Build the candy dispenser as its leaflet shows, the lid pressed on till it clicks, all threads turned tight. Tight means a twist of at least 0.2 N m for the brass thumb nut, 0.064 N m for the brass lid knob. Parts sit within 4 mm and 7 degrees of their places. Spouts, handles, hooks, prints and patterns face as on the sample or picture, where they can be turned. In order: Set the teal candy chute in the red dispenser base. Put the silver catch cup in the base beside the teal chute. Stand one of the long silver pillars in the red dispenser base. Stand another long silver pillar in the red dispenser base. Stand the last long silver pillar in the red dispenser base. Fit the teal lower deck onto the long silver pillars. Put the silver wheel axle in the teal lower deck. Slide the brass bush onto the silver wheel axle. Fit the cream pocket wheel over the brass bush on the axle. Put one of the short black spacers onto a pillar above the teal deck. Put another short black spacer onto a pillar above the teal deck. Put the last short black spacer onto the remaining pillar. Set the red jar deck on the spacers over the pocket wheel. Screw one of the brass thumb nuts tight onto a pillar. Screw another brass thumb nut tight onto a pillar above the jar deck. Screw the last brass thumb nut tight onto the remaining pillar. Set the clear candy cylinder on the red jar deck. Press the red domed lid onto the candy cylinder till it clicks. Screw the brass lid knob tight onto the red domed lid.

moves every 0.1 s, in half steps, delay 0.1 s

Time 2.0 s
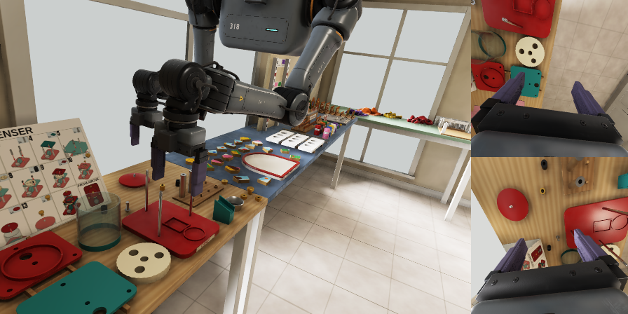C520 R435588484500600500586500450094e472545567 L477572391500600500587500450094e540534454

hold
L501502502500502500500
L502510509500506500500
L504522522497516500500
L509534538496528498500
L513546553496538498500
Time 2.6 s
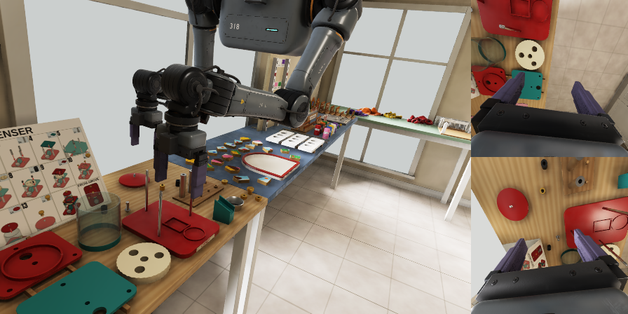C520 R435588484500600500586500450094e472545567 L478575394500600499582499442094e541535456

L515554569496548498500
L522560589496556498500
L529560604499560498500e550532575
L537556615502564496500e552526581
L545548622502564496500e559520584
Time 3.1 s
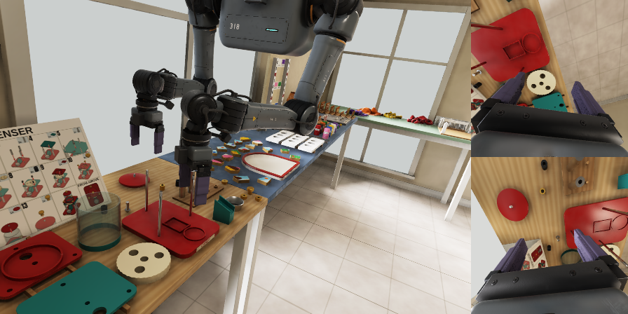C520 R435588484500600500586500450094e472545566 L484590417501600496544496410094e553544471

L551540627503564498500e561514584
L552532624505562496500e559506581
L550522618506558498500e554500574
L544514607504552499500e548496569
L540508592503546500500e540494560
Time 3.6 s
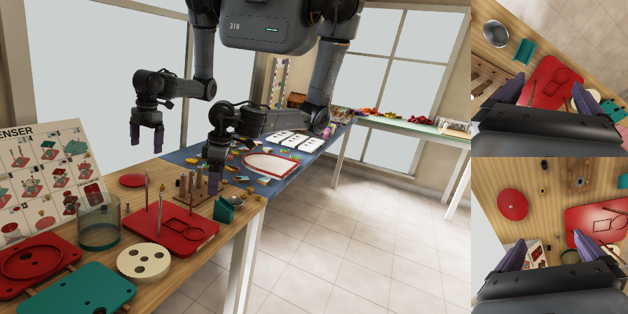C520 R435588484500600500586500450094e472545566 L498599451501600498486498401094e570547493

L532502571503536500500e531492547
L523500550504524499500
L512500529503512500500
hold
hold
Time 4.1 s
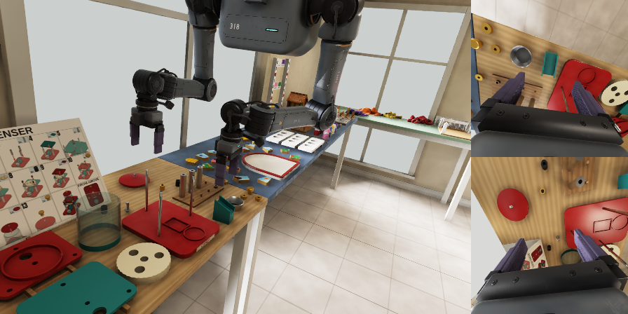C520 R435588484500600500586500450094e472545566 L505599466500600499462499408094e579545503

L500500500502500499500
hold
L500502500500500500466
L500506500
L500514500
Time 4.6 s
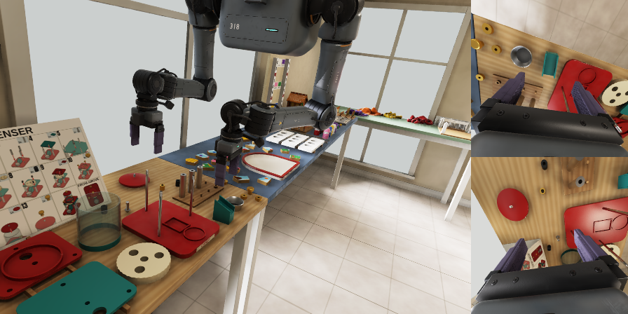C520 R435588484500600500586500450094e472545567 L505600466500600500462500408094e579545504

L499526498
L499538498
L500542500
L501540502
L503530500
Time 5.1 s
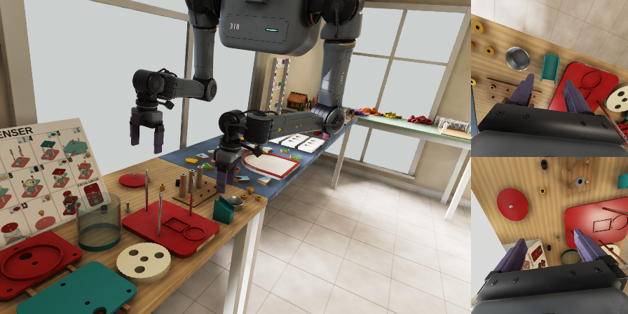C520 R435588484500600500586500450094e472545567 L504608466500600500462500407060e583546494

L502520499
hold
hold
hold
L500500500500502500500
hold
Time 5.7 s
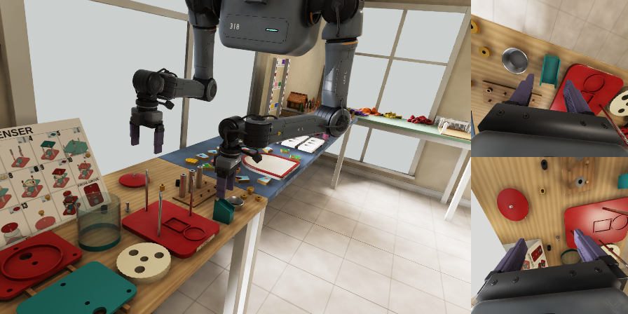C520 R435588484500600500586500450094e472545567 L505612466500600500462500407060e585546488

hold
L500506500
L500516500
L500526497
L500534497
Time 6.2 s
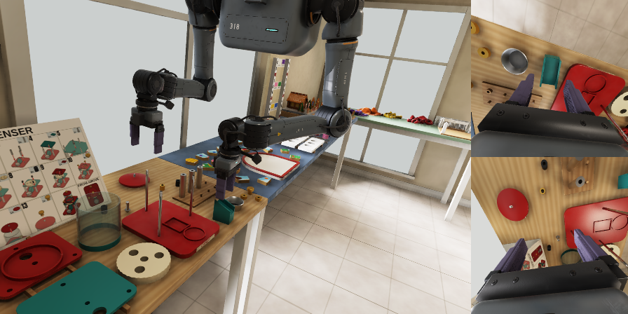C520 R435588484500600500586500450094e472545567 L505614466500600500461500408060e585546486

L502540499503500500500
L502540499
L500530500500500500500
L500518500
L500508500
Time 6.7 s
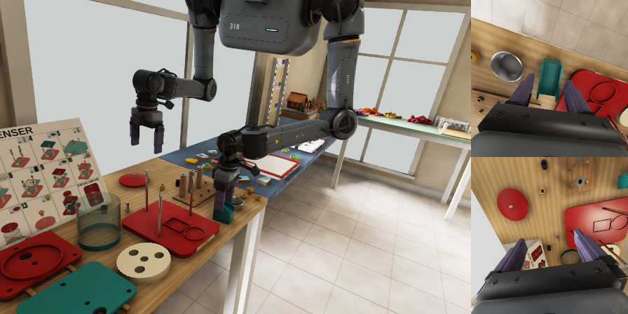C520 R435588484500600500586500450094e472545567 L505623465500600500461501408060e586545477

hold
hold
L500500500500500500468
hold
hold
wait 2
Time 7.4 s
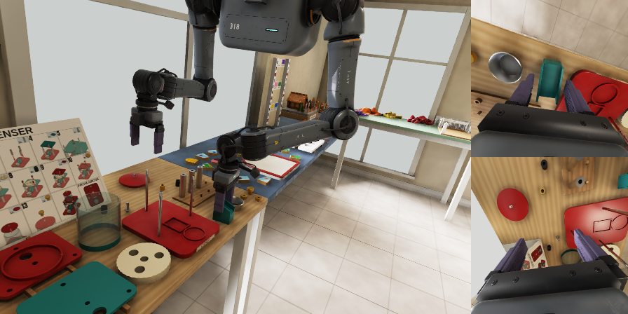C520 R435588484500600500586500450094e472545567 L505624465500600500461501408059e587545476

hold
hold
hold
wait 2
L500490500
L500478500
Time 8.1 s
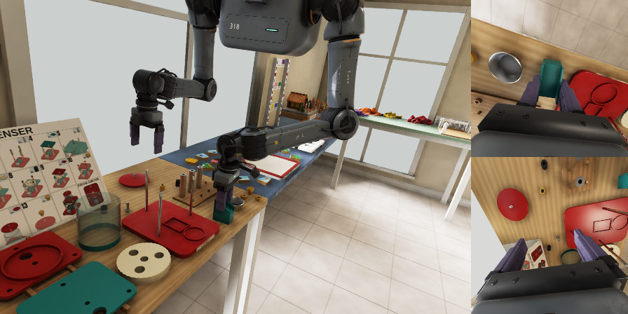C520 R435588484500600500586500450094e472545567 L505624465500600500461500408039e587545476

L499458498
L496444488
L492452456500502500500
L489470423500504500500
L482488403500506500500
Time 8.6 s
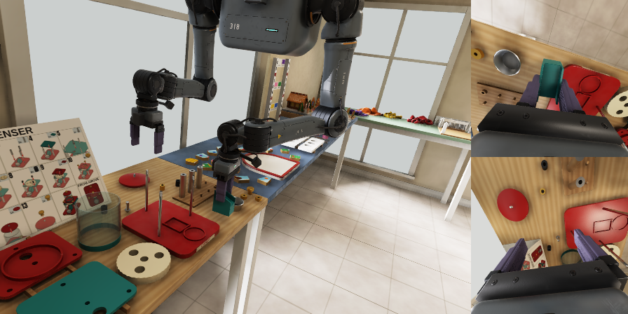C520 R435588484500600500586500450094e472545567 L504613459500600501460501408039e583546486

L470502405500506500500
L445506424499508498500
L418506452499508498500
L404506483500508500500
L404506506498508501500
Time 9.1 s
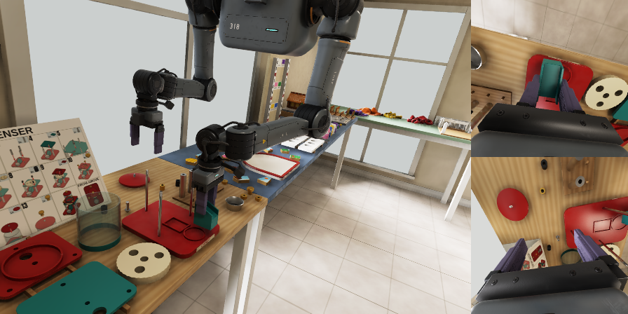C520 R435588484500600500586500450094e472545567 L489614439501600501454501411039e565546475

L417504516
L433502518501504502500
L455502514
L473502508
L490500503
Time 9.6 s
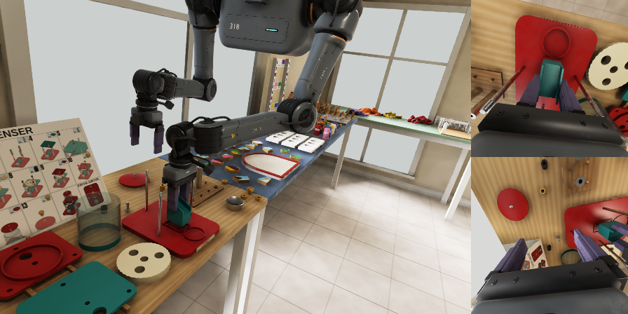C520 R435588484500600500586500450094e472545567 L470615443500600501450501413039e550542466

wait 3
L500500500
hold
hold
L500502500498500501500
L500506500495500504500
L500508500496500505500
